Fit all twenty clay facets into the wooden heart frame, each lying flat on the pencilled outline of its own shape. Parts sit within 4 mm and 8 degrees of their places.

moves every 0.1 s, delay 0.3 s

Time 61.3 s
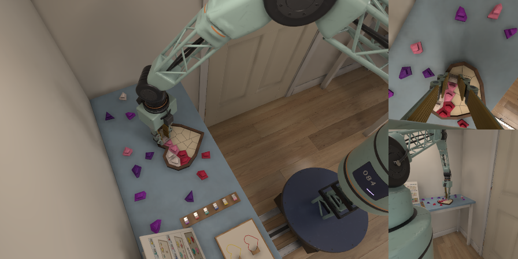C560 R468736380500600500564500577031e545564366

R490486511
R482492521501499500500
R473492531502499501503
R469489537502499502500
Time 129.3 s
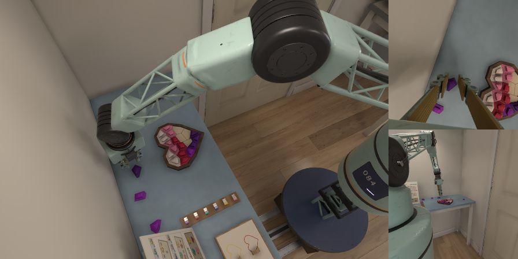C560 R438731351492599511580500559033e538574341

R509512487
R507515490
R502513497
R500509500
R500504500
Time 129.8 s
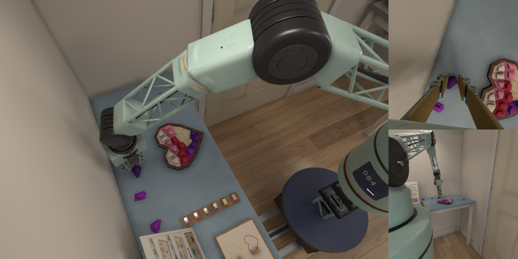C560 R441735348492599511580500559033e538575339

hold
R500500501500500500484
hold
hold
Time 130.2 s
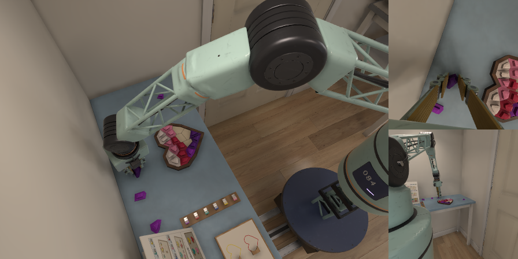C560 R441738348492599511580500559033e537576339

hold
hold
hold
R500498500
R500488500
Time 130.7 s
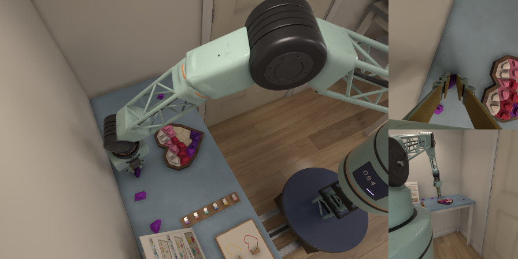C560 R441738348492599511580500559021e537576339

R502478501
R508476506
R517482513
R527490522
R535495529
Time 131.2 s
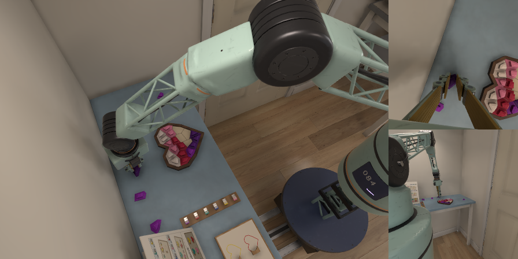C560 R442731348491599511580500560021e540570339

R538497533
R539495532
R539494532
R538497532
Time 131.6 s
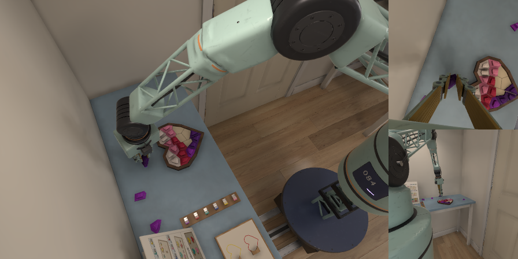C560 R457728361490599511580502560021e546558347

R539500533
R538503532
R538505531
R536505530
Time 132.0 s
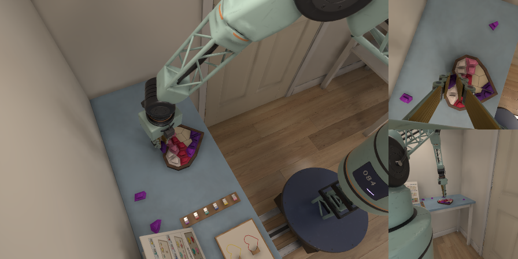C560 R472726373490599511580502560021e553548357

R528505523
R518505515
R508508507
R502510502
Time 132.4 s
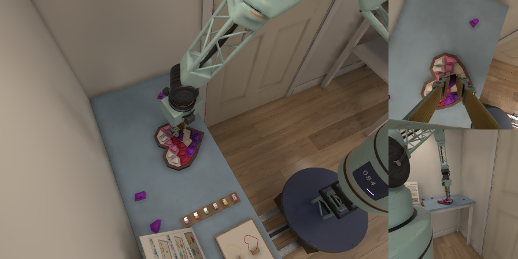C560 R488728387490599511580501560021e558544366

R499509500
R499505500
hold
hold
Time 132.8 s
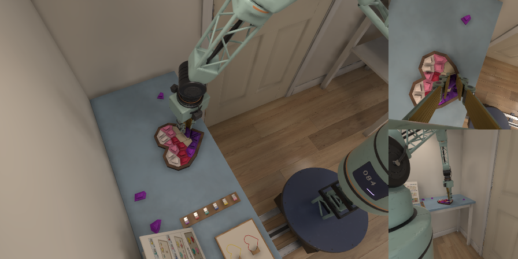C560 R491732389492599511580500559021e556546367

hold
R500504500
R500509500
R500509501
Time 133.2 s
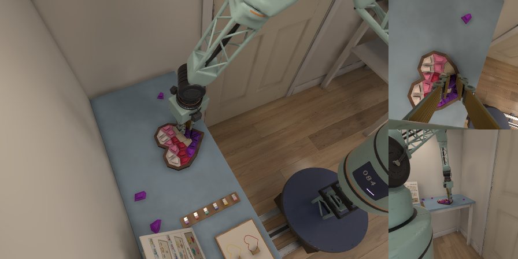C560 R491732389492599511580500559021e556547367

R501505501
R502501501
hold
hold
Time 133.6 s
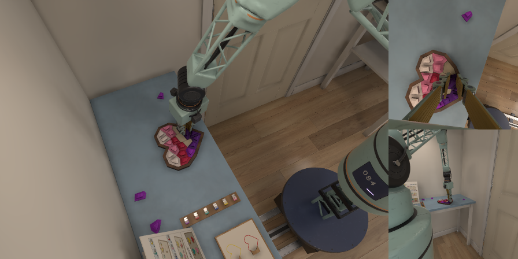C560 R491735390492599511580500559021e555549368

hold
R500501500500500500510
R500501500500500500505
hold
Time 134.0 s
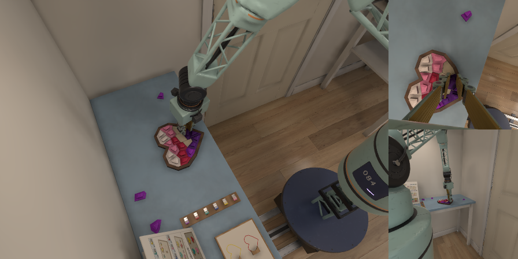C560 R491735390492599511580500559021e555549368

hold
R499494500
R500483500
R499480495499501500500
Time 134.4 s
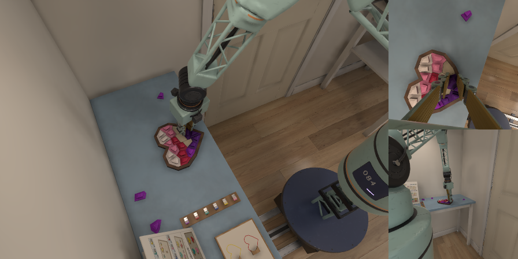C560 R491736390492599511580500559026e555549368

R496487485498504499500
R491494473497507497505
R488493461495509496500
R486491453494510496500
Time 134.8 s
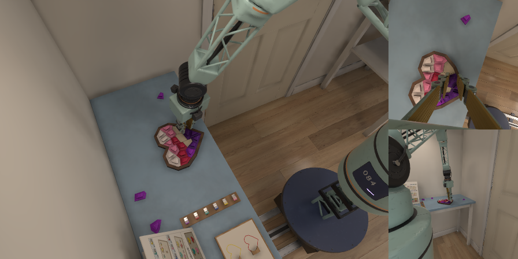C560 R491729388492599511581501558026e557544366

R486491452493511496500
R486493451492512497500
R486494452492511498500
R486496452492511498500
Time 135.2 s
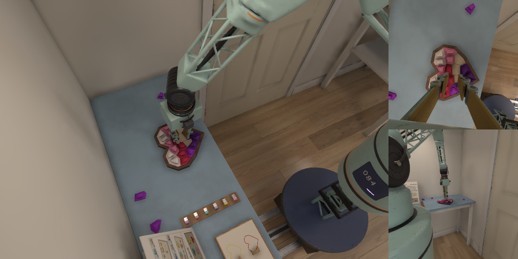C560 R485725368499600504590499544031e555546356

R486497452491511498500
R486499452490511498500
R487500452490511499500
R487501452491511500500
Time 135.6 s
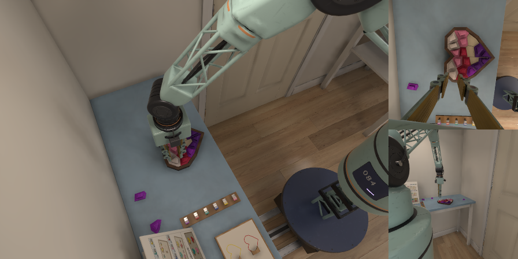C560 R480723349502600496596499529031e552548347

R487503452491512500500
R486504452491512500500
R487506453490511501500
R487506453490511501500
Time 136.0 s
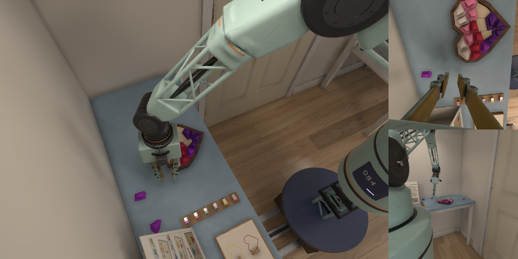C560 R474723328503599484599499513031e550552340

R487507453491511501500
R489507459492510502500
R493505472493507502500
R496505485495504502500
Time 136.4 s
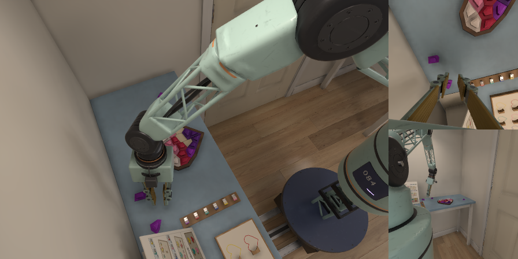C560 R468726304499596472600499493031e547557332

R498509494
R500510499
R500508502
R500504501
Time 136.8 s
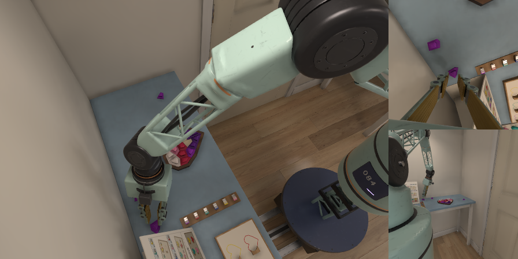C560 R466728296496594467599500487031e546559329

hold
hold
R499506491500501500500
R498512484
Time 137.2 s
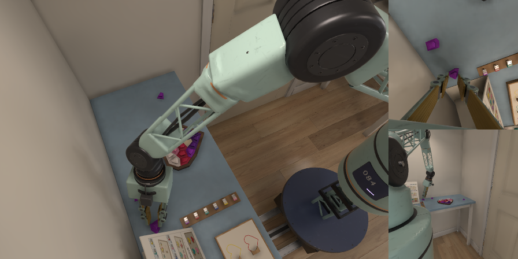C560 R466731296495594466599500486031e545561330

R498515488500501500500
R499513497
R499508500
R500504499500500500485
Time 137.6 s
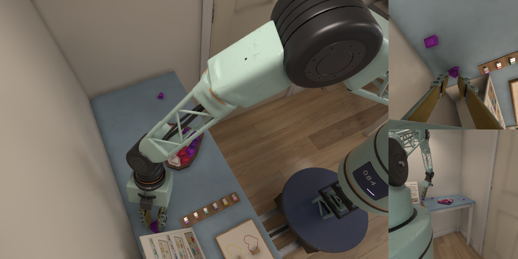C560 R465734292496594466599500486031e543564327

R500500500
hold
hold
R500499500
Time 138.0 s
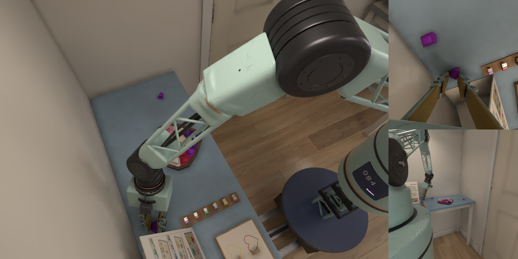C560 R465737292496594466599499485024e543566327

R500489500
R500478502
R503475512500495500500
R505482525500488500500
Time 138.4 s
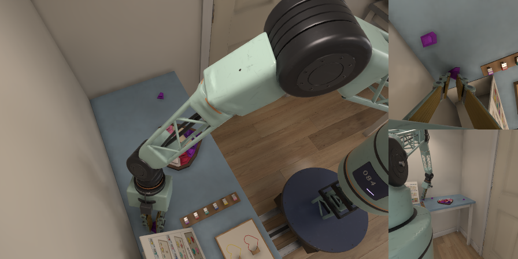C560 R465734292495594466599500485020e543564327

R507491542499481499500
R509497554499476498500
R510499559500474498500
R511496560500473499500
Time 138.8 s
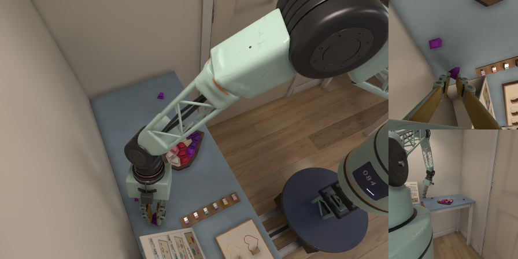C560 R467727302499594466600501502020e546559334

R511494560501473499500
R511495560502473499500
R511498558502473499500
R511500559502473499500
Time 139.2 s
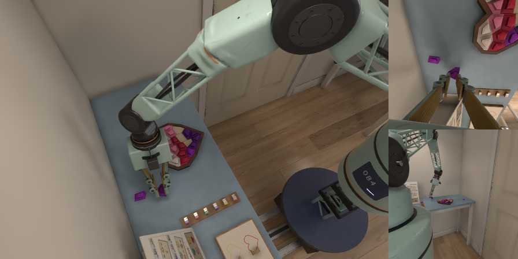C560 R471725328513594467591502540020e544563349

R511502559502473498500
R511503559502473499500
R511505558502473499500
R512506558502472499500
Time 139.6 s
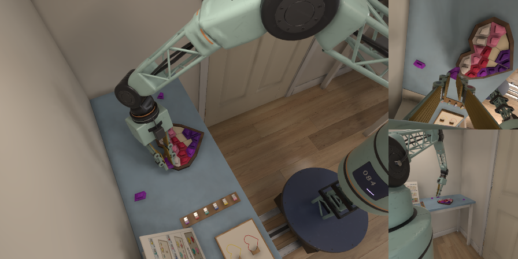C560 R476724353524594475568502573020e543567361

R512508558503473499500
R512507554503474500500
R509506542503480500500
R506506527503487500500
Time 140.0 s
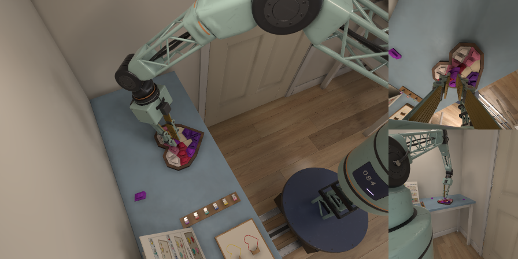C560 R481727381532594488529502596020e542572371

R503509514502493499500
R501511505502497499500
R500510501
R500505500
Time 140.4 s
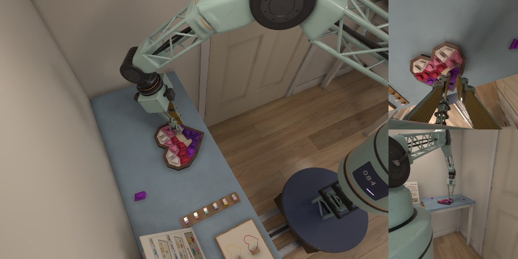C560 R483729391534594494513501599020e542574375

hold
hold
R500500500
hold
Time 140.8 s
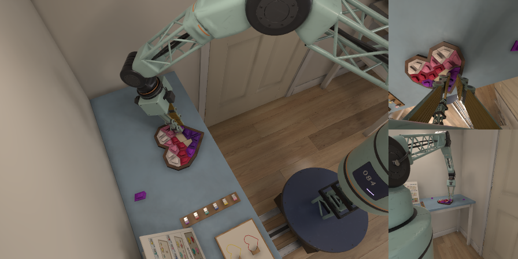C560 R483732392534594496513500599020e541576374

R500501500
R500503500
R500506500
R500506500
R500505500
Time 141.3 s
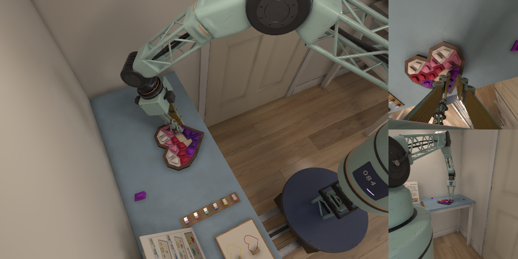C560 R483732392534594496513500599020e541576374

R500504501
R500504502
hold
hold
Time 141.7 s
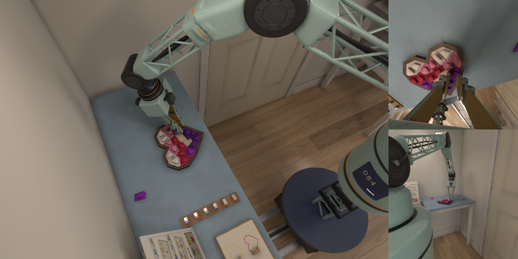C560 R483735392534594496513500599020e541578375

hold
R500501500500500500510
R500501500500500500505
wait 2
R500494500
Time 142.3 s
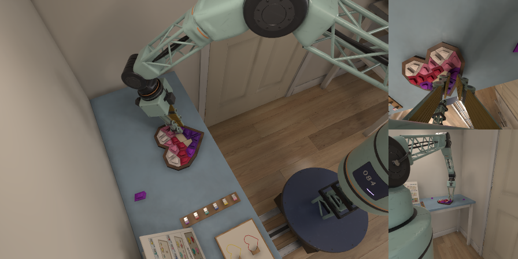C560 R483735392534594496513500599028e541578375

R500484500
R497480495500503500500
R491485485500510500500
R484490471499519498509
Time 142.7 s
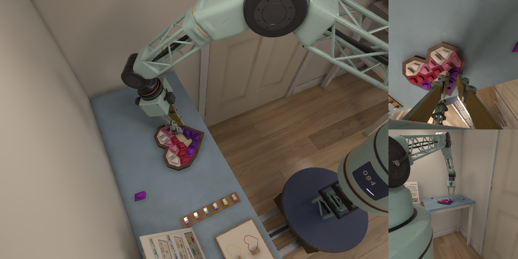C560 R483731392534594496513500599026e541576375

R477490458499527497500
R472489450498531498500
R472490448498533498500
R472493449497534499500
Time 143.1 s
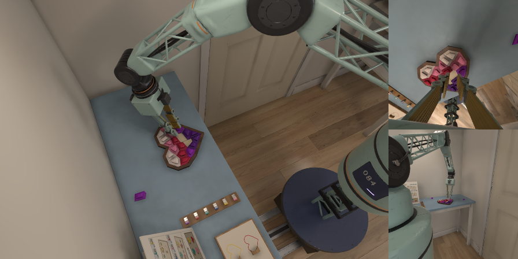C560 R476726380533593487539499592031e541576371

R473497448496534499500
R473500447496534500500
R472504447496534501500
R473506447495534501500
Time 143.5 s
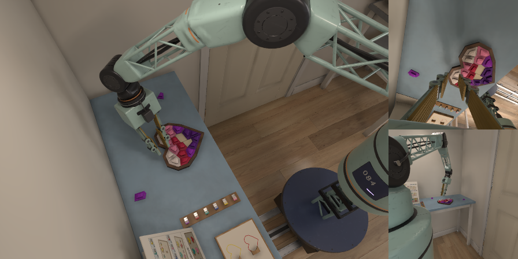C560 R465723357526592471578497562035e539578365

R474508449495534502500
R478508457496529502500
R485505468497521502500
R491506482498513502500
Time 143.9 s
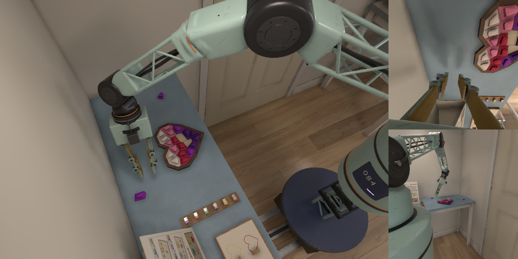C560 R453725334509591459599498517035e538576357

R496509493
R499510499
R499507501
hold
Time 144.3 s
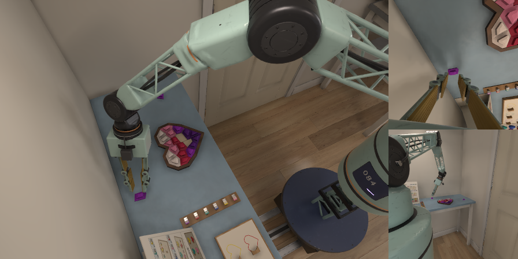C560 R449729325499590457600499496035e538575353

R500501499
hold
hold
hold
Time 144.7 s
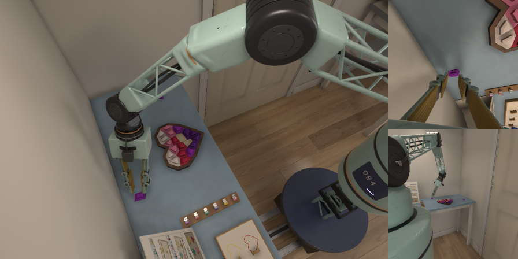C560 R448731325499590456600499496035e538576354

R500506492
R499513484
R499516487
R500513497500501501500
R500507501
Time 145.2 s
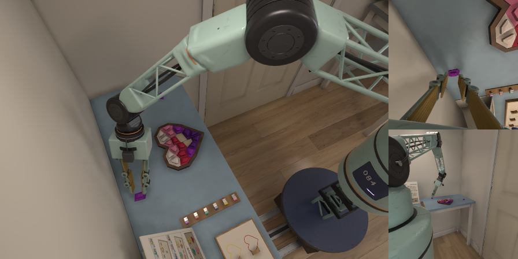C560 R448732323499590456600499496035e537578351

R500504500500500501485
R500502500500500500500
hold
hold
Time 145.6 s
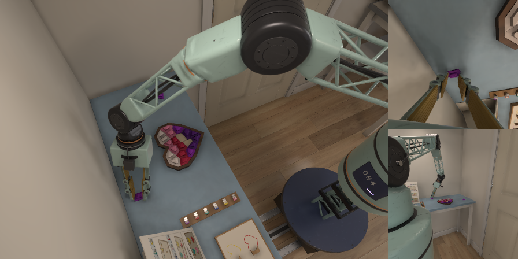C560 R448737320498590456600500495035e536580351

hold
hold
R500498500500500500495
R500488500
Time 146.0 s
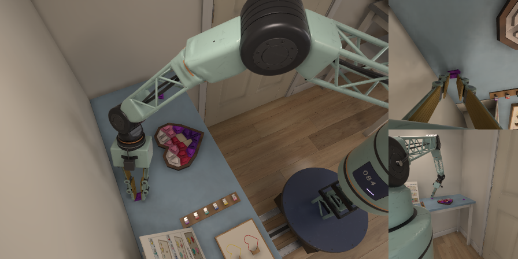C560 R448737320498590456600500495024e536580351

R501478502500499500500
R506476511500491500500
R512482521500481499500
R519489535500470498500
R524494545500461498500
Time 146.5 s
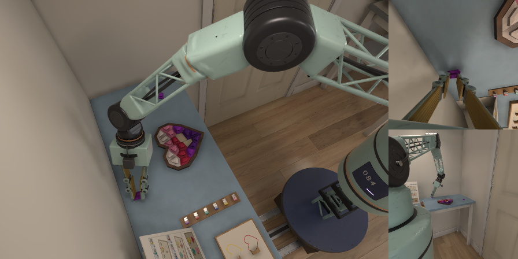C560 R449731321498590456600501497023e538575352

R527496549500457498500
R529496549500456498500
R529496548501456498500
R529498548503456498500
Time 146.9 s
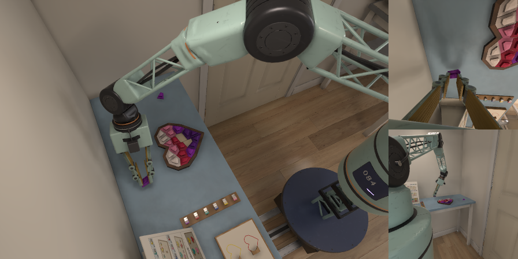C560 R459726340521590462586502551023e537581360

R530502548503455498500
R531505548503455498500
R531507547504456498500
R529507544504458499500
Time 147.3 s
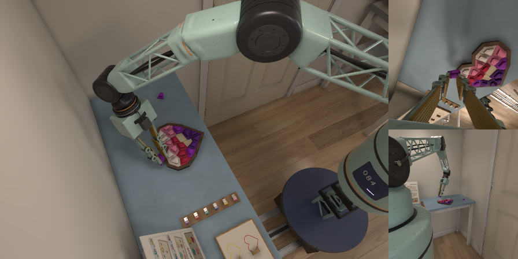C560 R470724359537590478544503590023e536583362

R522506534504467499500
R514506522503478499500
R507509510502488499500
R502510503502496500500
